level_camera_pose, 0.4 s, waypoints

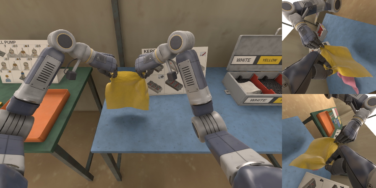R 13 360 475, -1 90 44, -100 0 -1, 0, tips 14 38 125, 17 51 126, 7 45 63, -10 43 56, -22 42 51. L -138 359 476, 0 90 43, -100 0 0, 0, tips 15 -43 124, 16 -57 126, 7 -45 63, -10 -43 56, -22 -42 51. Base. Head 0 45. Camera 616, 0 71 70, 100 0 0
R503590369499590544400500499000t500500500i500500500m500500500r500500500l500500500 L465590369500590543400500500000t500500500i500500500m500500500r500500500l500500500 B500500500 E500500

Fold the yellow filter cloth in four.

R504591369499590544400500499001t504527488i505473486m500499500 L465591369500590543400500500000t503473487i504525488
